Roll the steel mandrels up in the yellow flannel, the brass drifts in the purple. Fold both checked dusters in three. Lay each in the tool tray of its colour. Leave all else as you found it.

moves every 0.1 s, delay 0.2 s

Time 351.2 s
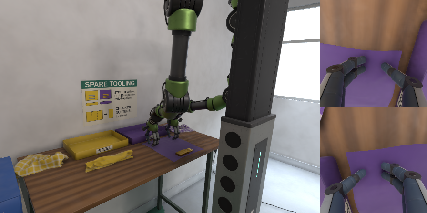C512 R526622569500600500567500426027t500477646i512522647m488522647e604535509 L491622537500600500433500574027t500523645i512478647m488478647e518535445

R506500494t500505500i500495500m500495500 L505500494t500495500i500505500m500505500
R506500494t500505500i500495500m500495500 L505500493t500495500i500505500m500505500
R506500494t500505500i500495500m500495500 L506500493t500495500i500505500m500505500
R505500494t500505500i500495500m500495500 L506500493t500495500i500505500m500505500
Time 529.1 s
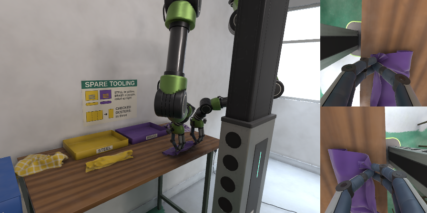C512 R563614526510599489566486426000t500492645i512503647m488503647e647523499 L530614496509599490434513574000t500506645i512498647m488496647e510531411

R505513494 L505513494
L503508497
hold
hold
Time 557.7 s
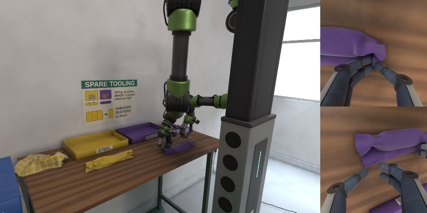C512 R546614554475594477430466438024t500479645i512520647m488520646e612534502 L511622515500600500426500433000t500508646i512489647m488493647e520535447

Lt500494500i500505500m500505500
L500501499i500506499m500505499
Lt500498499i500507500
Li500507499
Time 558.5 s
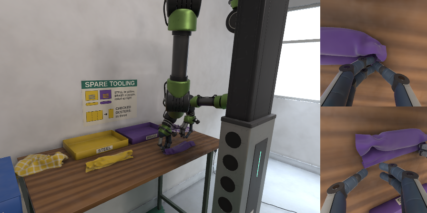C512 R546614554475594477430466438024t500479645i512520647m488520646e612534502 L511622515500600500426500433000t500506647i512493647m488497647e520535447

R499499498502500498500 L500501498502500498500
R499500497503500497500 L500500498504500496500
R497501496505500495500 L500500498506500494500
R497502496506500494500 L500500498507500493500
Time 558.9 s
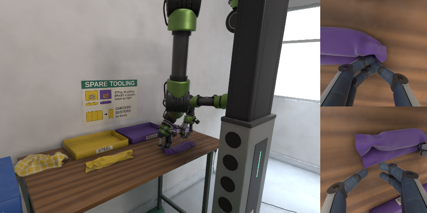C512 R546614554477595479429469437024t500479645i512520647m488520646e612534502 L511622515503600502426503433000t500503646i512493647m488500646e520535446

R496503495507500493500 L499499498508500492500
R496505495507500493500 L499499498508500492500
R496506495507500493500 L499499498508500491500
R497507496506500493500 L500499498508500492500
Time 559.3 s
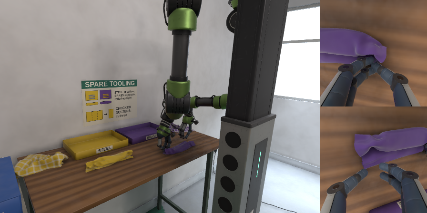C512 R545615553483597485427477435024t500479645i512520647m488520646e612535504 L511622515510599509426514434000t500503646i512493647m488500646e519535441

R498508496506500493500 L500498499509500492500
R498509496506500493500 L500499498508500492500
R498510496506500493500 L499498499508500491500
R498511496506500494500 L499499498508500492500
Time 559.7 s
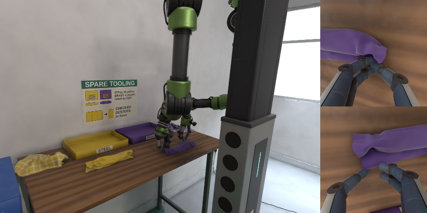C512 R544618552491599491426488434024t500479645i512520647m488520646e609535506 L510622515520596518428526435000t500503646i512493647m488500646e519535435

R499511497506500494500 L499498499508500493500
R499509497505500495500 L500499499506500494500
R499507498504500496500 L501499499505500496500
R500505498 L500499499503500497500
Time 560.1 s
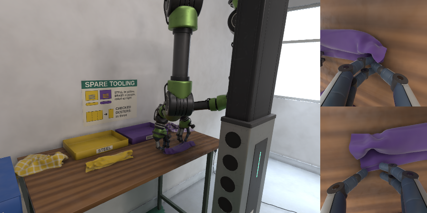C512 R544621551499600498425498434024t500479645i512520647m488520646e606535509 L510621515529592526431538438000t500503646i512493647m488500646e520535432

hold
hold
hold
R499501498t500504500i500496500m500497500
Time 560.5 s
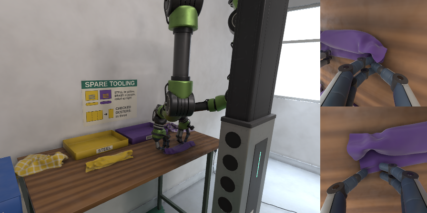C512 R544622551500600500425500434024t500479645i512520646m488520646e605535509 L510621515531591527432541439000t500503646i512493647m488500646e520535430

R498501497i500495500m500496500
R497501496t500505500m500496500
R497501496t500504500i500495500m500496500
R497501495t500504500i500496500m500496500
R497501495t500504500i500496500m500496500
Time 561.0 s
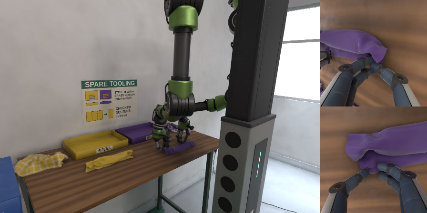C512 R543622550500600500425500434014t500484645i512515646m488516646e604535509 L510621515530591527432541439000t500503646i512493647m488500646e520535430

R497501496t500504500i500496500m500496500
R498501497t500504500i500496500m500496500
Rt500504500i500496500m500496500
R500501498i500496500m500496500
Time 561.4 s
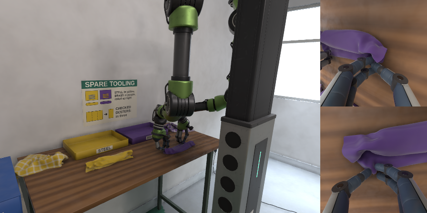C512 R542622549500600500425500434004t500489645i512510646m488511646e604535510 L510621515530591527432541439000t500503646i512493647m488500646e520535430

Rt500504500i500496500m500496500
Ri500496500m500495500
Rt500504500i500496500m500495500
R501501499t500504500i500495500m500495500
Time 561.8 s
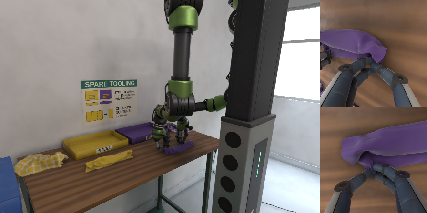C512 R541622549500600500425500434000t500492645i512507646m488508647e604535510 L510621515530591527432541439000t500503646i512493647m488500646e520535430

Rt500499500i500494500m500494500
Rt500505498i500496498m500495498
Rt500515493i500488494m500488494
Rt500524487i500482490m500482490
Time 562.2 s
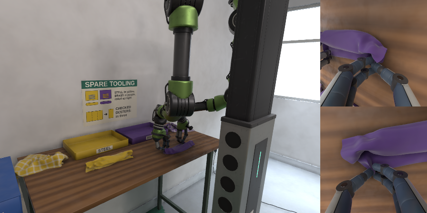C512 R541622549500600500425500434000t500491646i512505648m488504648e604535510 L510621515530591527432541439000t500503646i512493647m488500646e520535430

R502500499t500526485i500480489m500481489 L501499499
R502498499499500502500 L502497499499500501500
R503495498497500503500 L502495499
R503492498495500505500 L502492499498500502500
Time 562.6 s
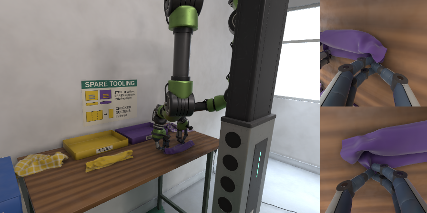C512 R541622549500600500425500434000t500494645i512504647m488502646e604535510 L510621515530591527432541439000t500503646i512493647m488500646e520535430

R503489498494500506500 L502491499498500502500
R503489498494500506500 L502491499498500502500
R503491498495500506500 L502493499498500502500
R502493498 L502495499
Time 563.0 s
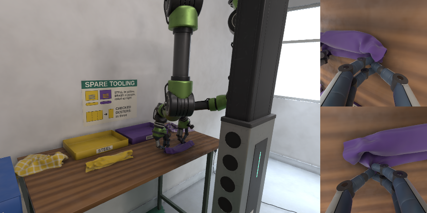C512 R542619548494600494425491434000t500494645i512504647m488502646e608535508 L511618515528592525431538438000t500503646i512493647m488500646e520535430

R501495498498500503500 L501496499
hold
hold
hold
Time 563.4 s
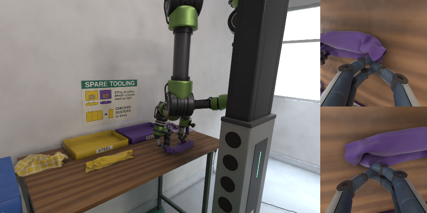C512 R542618548490599491426486434000t500494645i512504647m488502646e610535507 L511617515527593524431536438000t500503646i512493647m488500646e520535430

R501499499500500501500 L501499499501500501500
R502498499501500502500 L501498499501500502500
R503497498502500503500 L502498499502500503500
R503496497502500504500 L502497498503500504500
R503496497503499505500 L502497497504500505500
